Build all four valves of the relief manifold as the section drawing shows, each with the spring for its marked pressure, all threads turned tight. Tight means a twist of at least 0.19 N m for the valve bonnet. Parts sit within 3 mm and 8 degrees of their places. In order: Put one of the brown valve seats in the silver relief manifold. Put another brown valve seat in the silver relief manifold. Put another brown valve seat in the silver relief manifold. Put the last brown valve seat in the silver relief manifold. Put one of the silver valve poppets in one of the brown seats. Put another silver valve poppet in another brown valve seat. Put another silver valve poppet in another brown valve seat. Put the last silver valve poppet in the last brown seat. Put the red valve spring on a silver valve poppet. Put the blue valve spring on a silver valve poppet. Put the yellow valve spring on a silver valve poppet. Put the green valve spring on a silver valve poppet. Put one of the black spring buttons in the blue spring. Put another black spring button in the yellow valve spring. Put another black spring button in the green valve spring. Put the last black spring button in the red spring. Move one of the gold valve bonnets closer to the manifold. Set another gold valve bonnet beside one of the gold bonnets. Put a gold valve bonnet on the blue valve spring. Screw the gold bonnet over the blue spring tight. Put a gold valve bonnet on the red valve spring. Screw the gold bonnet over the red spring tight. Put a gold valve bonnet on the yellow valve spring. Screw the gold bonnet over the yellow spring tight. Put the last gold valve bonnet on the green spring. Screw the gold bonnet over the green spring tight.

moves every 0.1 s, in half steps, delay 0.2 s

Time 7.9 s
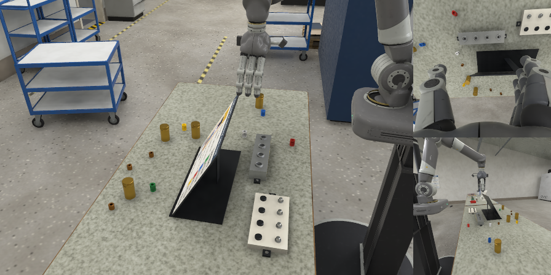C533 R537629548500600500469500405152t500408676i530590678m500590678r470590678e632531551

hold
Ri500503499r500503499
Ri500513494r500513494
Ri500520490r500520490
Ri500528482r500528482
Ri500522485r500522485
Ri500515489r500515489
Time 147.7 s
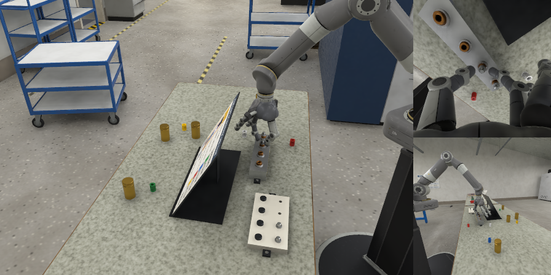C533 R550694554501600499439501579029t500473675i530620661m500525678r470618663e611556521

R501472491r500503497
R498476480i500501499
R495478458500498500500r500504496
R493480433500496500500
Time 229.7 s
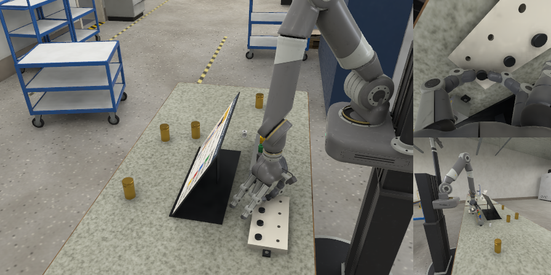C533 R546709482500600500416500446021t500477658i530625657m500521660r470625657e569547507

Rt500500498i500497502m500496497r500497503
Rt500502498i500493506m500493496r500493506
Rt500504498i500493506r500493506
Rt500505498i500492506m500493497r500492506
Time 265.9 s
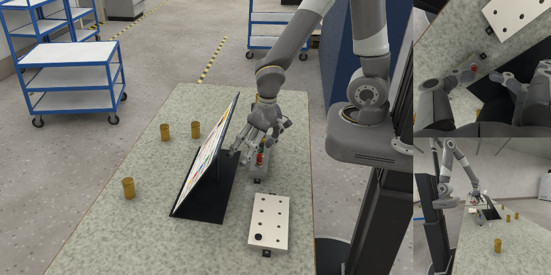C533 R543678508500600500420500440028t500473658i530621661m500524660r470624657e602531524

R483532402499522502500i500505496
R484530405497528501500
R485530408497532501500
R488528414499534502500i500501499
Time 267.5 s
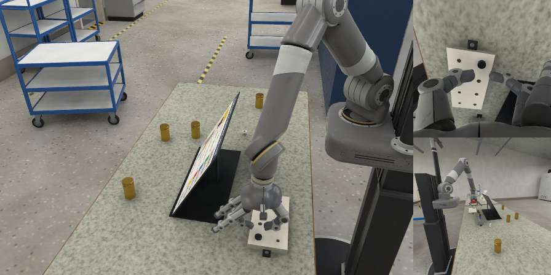C533 R533701441501600501401500511028t500473658i530625657m500524660r470624657e569553487

hold
hold
R502506501
R502512501
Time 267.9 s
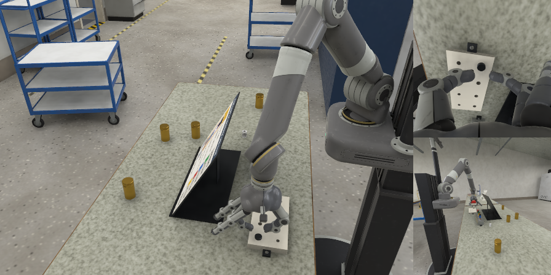C533 R533701440500600501401500511028t500473658i530625657m500524660r470624657e569553487

R502518501
R500520500
R500520500
R500518500
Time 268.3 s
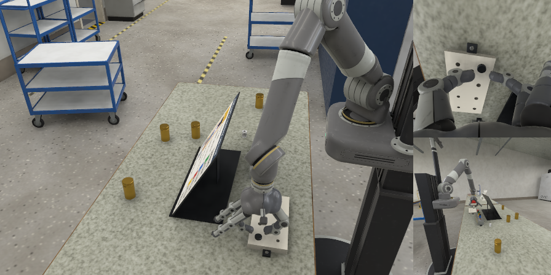C533 R533705440500600501401500511028t500473658i530625657m500524660r470624657e568555486

R502512501
R502508501
R499506502
hold
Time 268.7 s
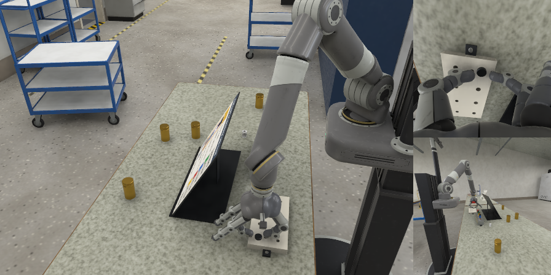C533 R533708440500600500401500511028t500473658i530625657m500524660r470624657e566557484

R500502500
hold
hold
hold
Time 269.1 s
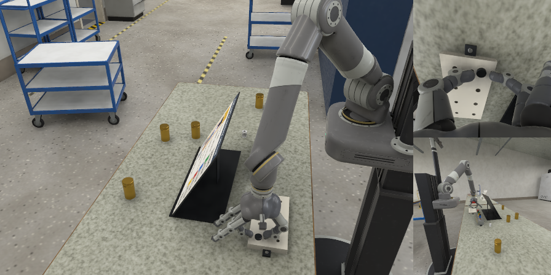C533 R533709440500600500401500511028t500473658i530625657m500524660r470624657e566557484

Rt500505500m500495500
hold
Rm500495500
Rt500503500m500495500
Rt500503500m500495500
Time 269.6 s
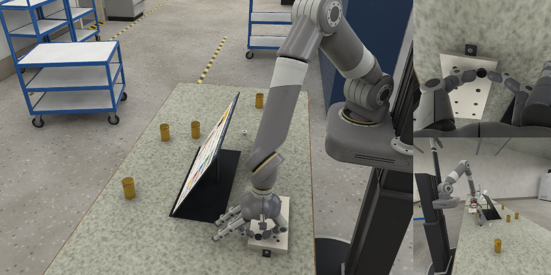C533 R533709440500600500401500511021t500477658i530625657m500521660r470624657e566557484

Rt500503500m500495500
Rt500504500m500495500
Rt500500499i500498501m500497498r500499501
Rt500502498i500494505m500495497r500494505
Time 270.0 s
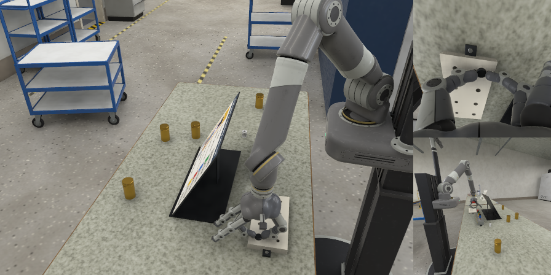C533 R533709440500600500401500511015t500479658i530625657m500517661r470624657e566557484

Ri500493506r500493506
R500498500t500504498i500492506m500494498r500492506
R502496501i500492506r500492506
R500490500i500492506r500492506
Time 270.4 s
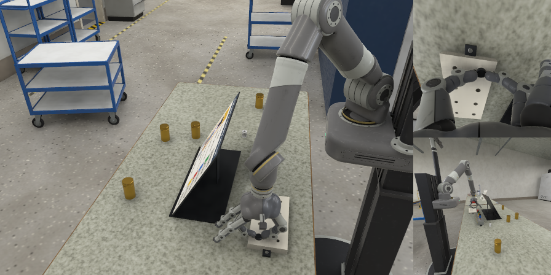C533 R533709440500600500401500511014t500478658i530620661m500516660r470619662e566557484

R500484500i500492505r500492505
R504484500i500492505r500492505
R513490498i500492505r500493504
R516496496i500493504r500493504
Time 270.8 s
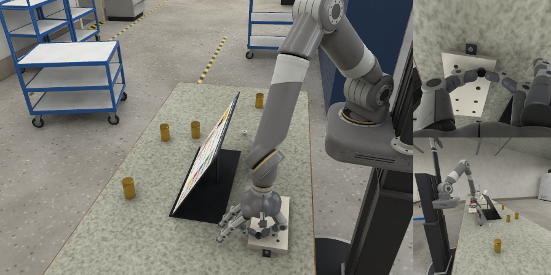C533 R533706440500600500401500511014t500479658i530610668m500516661r470609669e567556485

R516500496i500494504r500494503
R513502498
R505504499
R501504498
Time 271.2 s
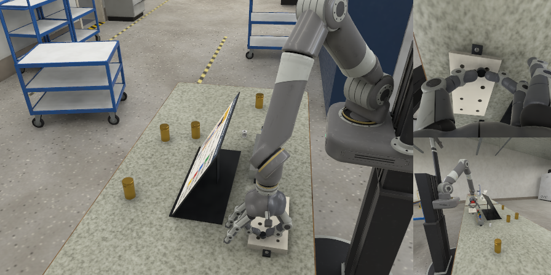C533 R536706440500600500401500511014t500479658i530602673m500516661r470601673e569555484

R500502500
hold
hold
Rt500503499m500496498
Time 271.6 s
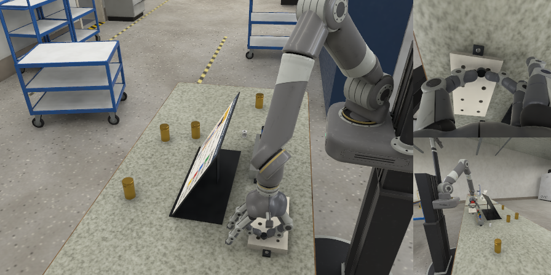C533 R537706439500600500401500511014t500479658i530601674m500516661r470600673e569555484

Rt500501499m500498499
Rt500499500m500501500
Rt500498500m500502500
Rt500496500m500504500
Rt500495500i500502499m500506500r500502499
Ri500512492m500507500r500513493
Ri500516490r500518489
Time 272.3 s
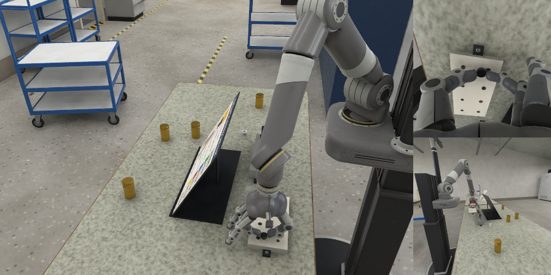C533 R537706440500600500401500511019t500477658i530601674m500518661r470600673e569555484

Ri500516489r500517488
Ri500513490r500512491
R500502500i500509493r500508493
R500506500
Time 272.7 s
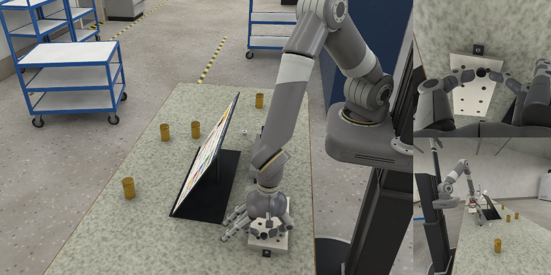C533 R537706439500600500401500511027t500474658i530616664m500524661r470617663e569555484

R503512499i500504497r500502498
R503512499r500503497
R500508500r500503497
R499504502r500505496
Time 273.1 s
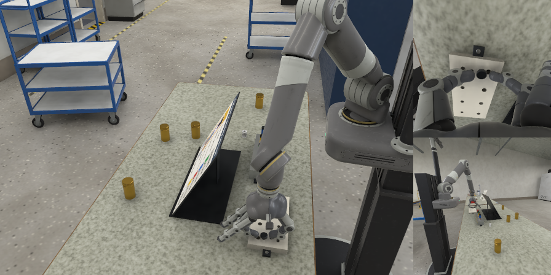C533 R537708439500600500401500511028t500473658i530624657m500524661r470620661e568556483

Rt500501500
Rr500505496
Rr500504496
Rt500504500m500495500r500502498
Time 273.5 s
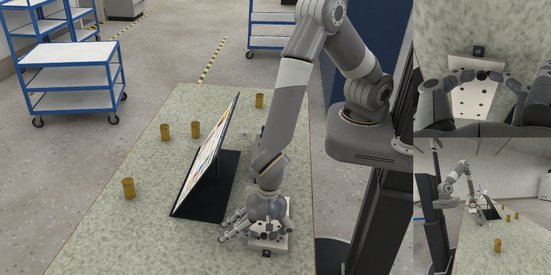C533 R537709439500600500401500511028t500473658i530624658m500524661r470622659e568557482

Rt500505500m500494500
hold
Rt500504500m500494499
Rt500499499m500498498
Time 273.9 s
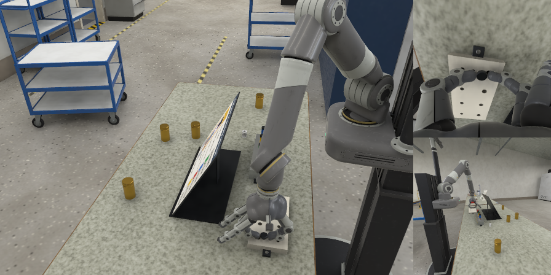C533 R537709439500600500401500511020t500477658i530624658m500520661r470625657e568557482

Rt500500498i500499501m500495497r500497503
Rt500502498i500495504m500493496r500493506
Rt500504498i500491507m500493497r500493506
R500498500t500505498i500491507m500493497r500493506
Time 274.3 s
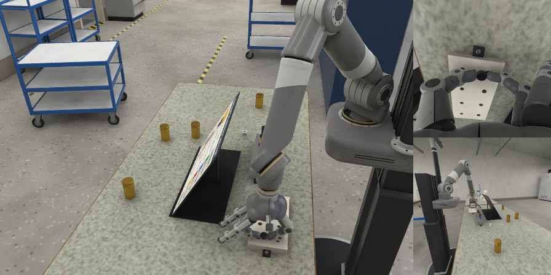C533 R537709439500600500401500511019t500477658i530623658m500519660r470624658e568556482

R501490503i500492506r500492506
R502480508500502500500i500492505r500492506
R508472526500508500500i500492505r500492506
R512466542500516500500i500492505m500493497r500492505
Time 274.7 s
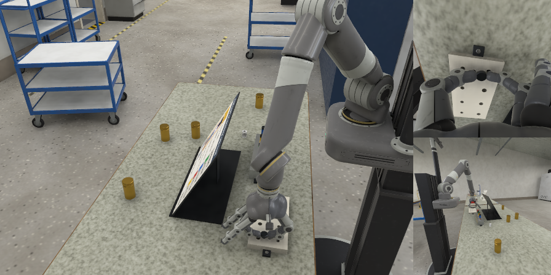C533 R537708440500600500401500511017t500477657i530613666m500518659r470615665e568556483

R515460553500526500500i500492505e529460545
R516458563500532500500i500492505r500497502e534458548
R518458568500534500500i500493503r500496502
R520458568500534500500
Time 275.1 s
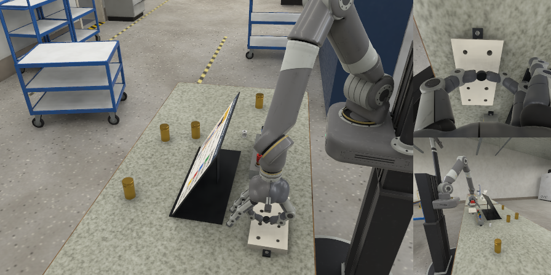C533 R539701448500600500403500523017t500477657i530605672m500518660r470606671e573549490

R519456574501534498500i500497501r500497501
R518454580501534498500i500497501r500497501
R518452587501528498500r500496502
R519454590501522498500r500495502
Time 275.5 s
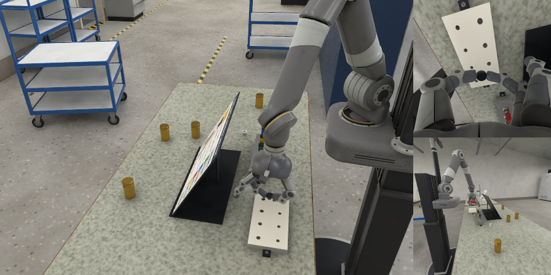C533 R544690466499600500414500551017t500477657i530597675m500518660r470602673e584539500

R518456592r500495502
R514458594
R510462597501492498500
R508468597501484498500
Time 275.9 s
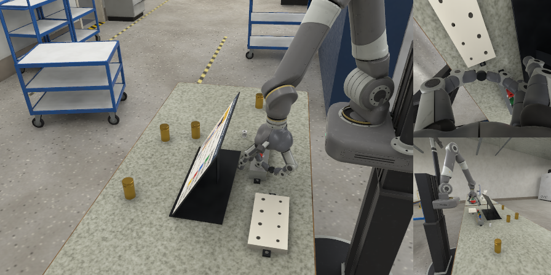C533 R547680486500600499422500562017t500477657i530595676m500518660r470596675e599532511

R502478599501476498500
R495488599503470499500
R487508590503470499500
R481526572503472499500
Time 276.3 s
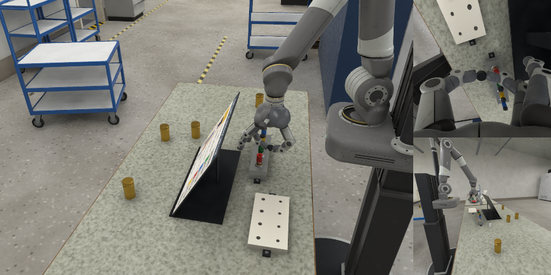C533 R549674508500600499414500550017t500477657i530595676m500518660r470596676e611529517

R480538549503476499500
R483542529502482501500
R487532513502490501500
R492522505
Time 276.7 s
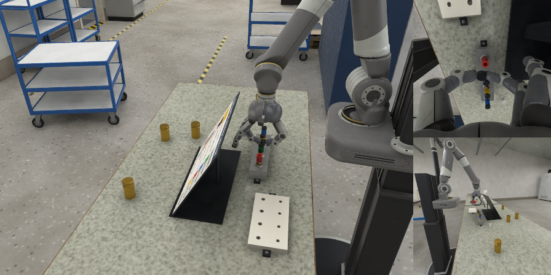C533 R545679521500600499406501534017t500477657i530595676m500518660r470596676e604530521

R497512501
R500506500
R502504501
hold
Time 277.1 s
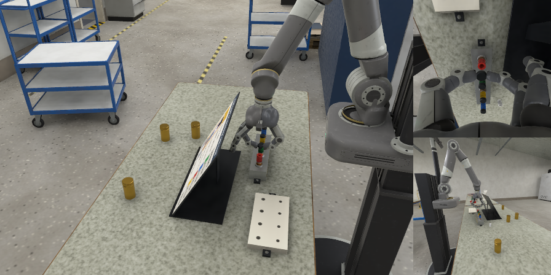C533 R543684523500600500404500529017t500477657i530595676m500518660r470596676e597532522

hold
hold
R498504499501500503500
R499512497501500505500
R499518497500500507500
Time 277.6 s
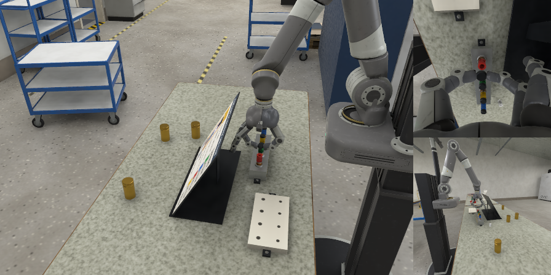C533 R543685523500600500405500530017t500477657i530595676m500518660r470596676e597532522

R499522497
R501520498501500503500
R500516500
R500512500
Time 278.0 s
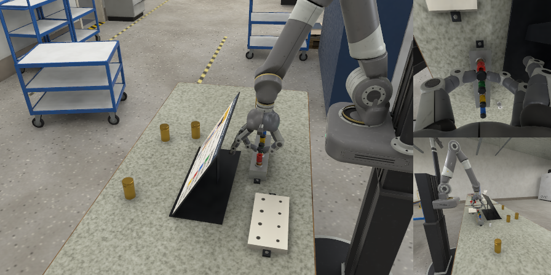C533 R543688522496600501405496530017t500477657i530595676m500518660r470596676e594533522

R500510500
R499512502
R500512500
R500506500
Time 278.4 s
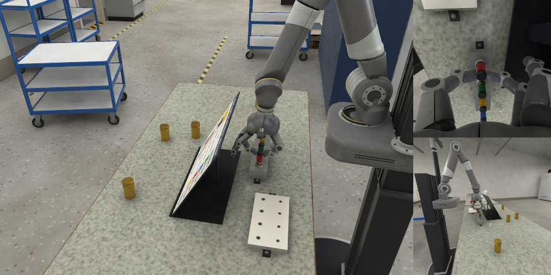C533 R543692522495600501405495530017t500477657i530595676m500518660r470596676e591534522

R500502500
hold
hold
Rm500494498r500499500
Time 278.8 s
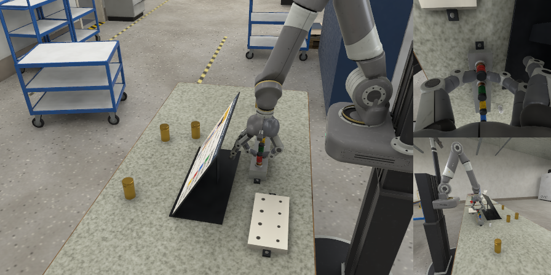C533 R543693522495600501405495530017t500477657i530595676m500518659r470596676e589535522

Rt500500504i500504498m500500504r500504498
Rt500477518i500513493m500526519r500514493
Rt500450522i500522487m500556521r500520489
Rt500439515i500521487m500567512r500521486
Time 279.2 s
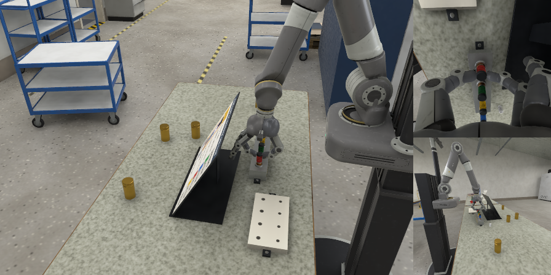C533 R543693522495600501405495530019t500477659i530597675m500519662r470597675e589535522

Rt500448503i500515490m500549501r500516489
Rt500472498i500510492r500512491
Rt500488498i500507495m500509498
Rt500495498m500503499
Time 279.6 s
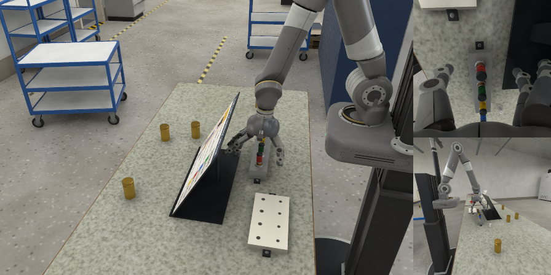C533 R543693522495600501405495530136t500423679i530618662m500582680r470618662e589535522

R500496500t500501499m500497500
R500484500t500509499m500488500
R500470500t500509499
R502460501t500510499m500490499
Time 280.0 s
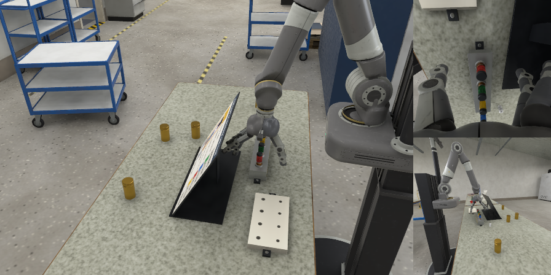C533 R543693522495600501405495530152t500412677i530624657m500588679r470623658e589535522

R501460503t500508499m500490499
R500470507t500507499m500489499
R503484518t500506500m500489500
R505496542500496500500t500506500m500488500
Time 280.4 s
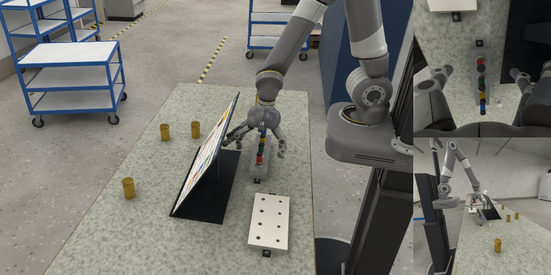C533 R543684523495600501405495530126t500423676i530624657m500573678r470623659e598532521

R508506565500490500500t500507500m500487500
R509514587499484497500t500508500m500488500
R510516601499480497500t500509500m500488500
R509518607500478500500t500509500m500488500
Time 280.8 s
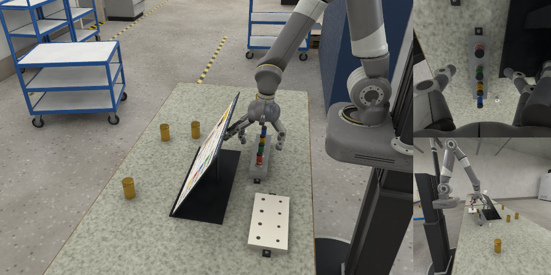C533 R544684534495600500403495524105t500430676i530624657m500558678r470623659e600531524

R506516608502476501500t500509500m500488500
R503514609503476499500t500509500m500488500
R497514607501478498500t500509500m500495500
R490512608501480498500t500510500m500495500
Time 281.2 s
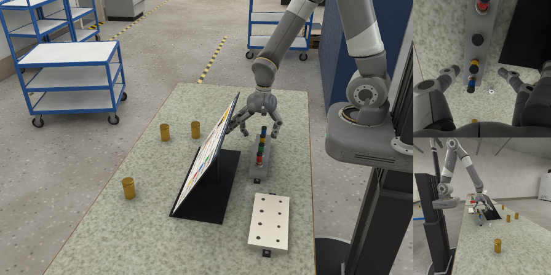C533 R546688557496600499400496507082t500439676i530624657m500545678r470623659e596534535

R484510606503482499500t500509500m500496500
R469504600503484499500t500501500i500499501m500495500r500501499
R452496593502488501500t500503499i500495504m500490498r500498501
R431486573502492501500t500506500i500501500m500499500r500502498
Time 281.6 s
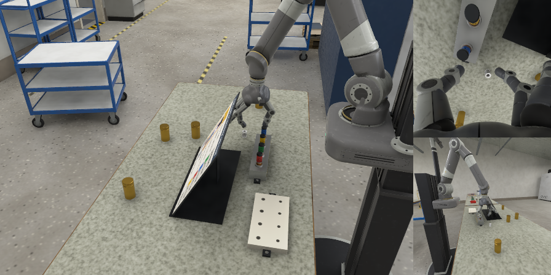C533 R543690578497600499400497493068t500448676i530624657m500539678r470623659e591539548

R414478551503496499500t500501500m500501500
R403472526t500504500i500501500m500498500r500504496
R398470507501502498500t500503500i500501499m500502501r500504496
R395470496500506500500t500505500
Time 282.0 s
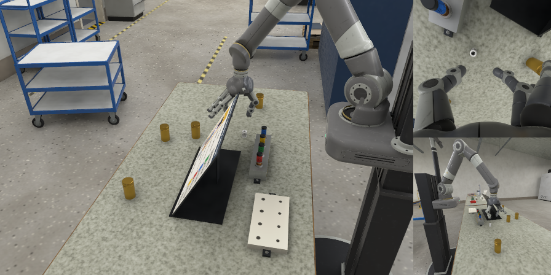C533 R526687596498600499401498486060t500452676i530624657m500535678r470621660e584545556

R395472489502510501500t500505500i500501499
R395476482502514501500t500505500m500502500
R395480477500518500500t500501500
R394486479500520500500t500503500i500498501m500496499r500504496
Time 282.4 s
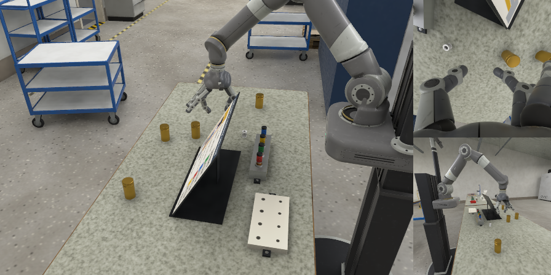C533 R506681595499600499400499490057t500456676i530624657m500536678r470620661e574551555

R395494482500520500500t500503500i500500501m500501500r500505496
R394502484502522501500m500501500
R393508488502522501500
R401514490500522500500i500501500r500504496
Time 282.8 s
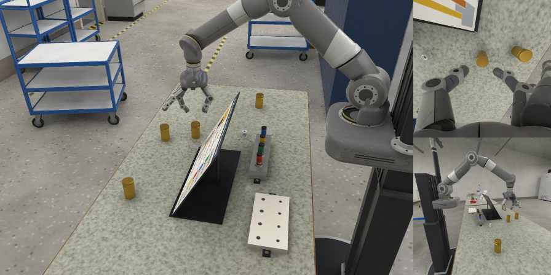C533 R479678590500600499400500508053t500459676i530624657m500535678r470620661e561562553

R410518496500520500500
R422520498501516503500
R436522499501510503500r500504496
R453518500501506503500r500503497
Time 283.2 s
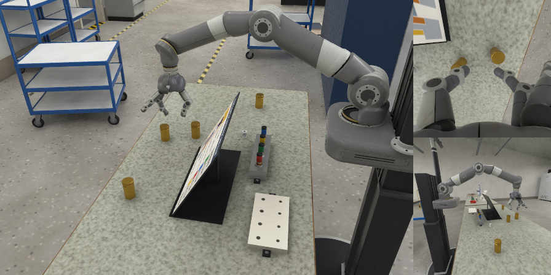C533 R458681588501600499403501524054t500460676i530625657m500537678r470622660e546580551

R471514502
R485508503
R492506502r500503497
hold
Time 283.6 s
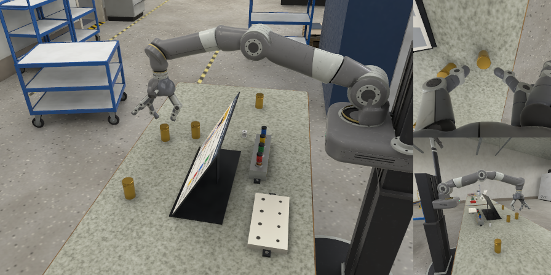C533 R449685587500600500404500528054t500460676i530625657m500537678r470620661e539596551

hold
Rr500503497
hold
Rr500503497
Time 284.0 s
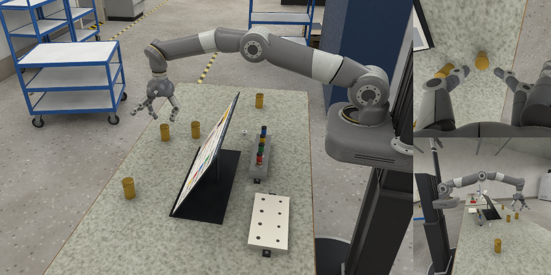C533 R448685587500600500404500528054t500460676i530625657m500537678r470619662e539598552

R500506500r500506494
R500516500
R498526499
R498532499
R500534500
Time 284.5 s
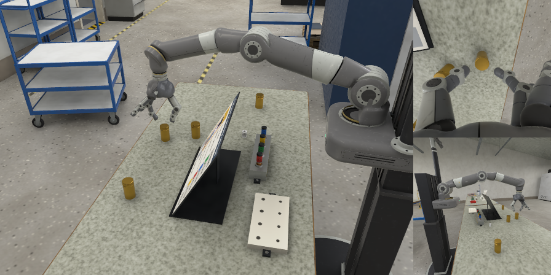C533 R448687587500600500404500528054t500460676i530625657m500537678r470618662e539599552

R500532500
R500524500
R500516500
R500510500
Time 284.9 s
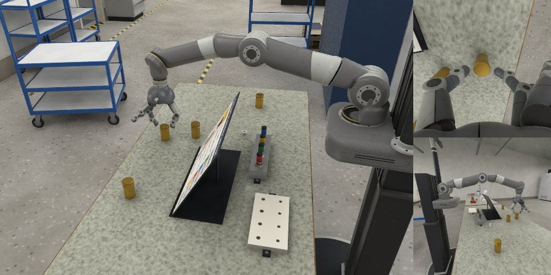C533 R448693587500600500404500528054t500460676i530625657m500537678r470619662e538602552

R500506500
hold
hold
Rt500502500m500498500
